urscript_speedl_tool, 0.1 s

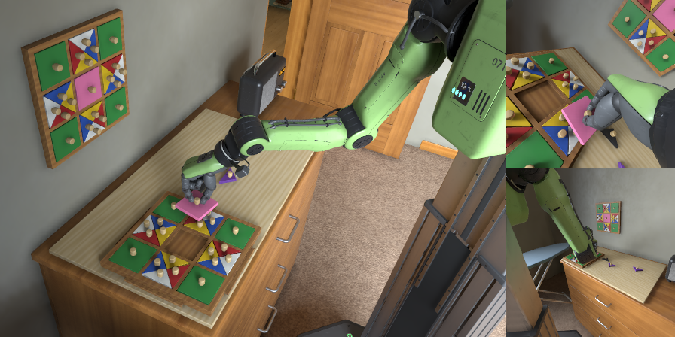R -54 719 790, -1 100 2, -100 -1 10, 3, tips 15 33 124, 16 59 126, 6 44 71, -10 41 63. Base. Camera 802, 7 61 79, 99 -11 0

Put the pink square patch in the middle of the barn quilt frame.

speedl(in_tool([0.000, 0.000, 0.000, 0.00, 0.00, 0.00]), a=5)
rq_move(254)
set_thumb([0.000, 0.000, 0.000])
set_index([0.000, 0.000, 0.000])
set_middle([0.000, 0.000, 0.000])
set_ring([0.000, 0.000, 0.000])
set_base([0.000, 0.000, 0.53])
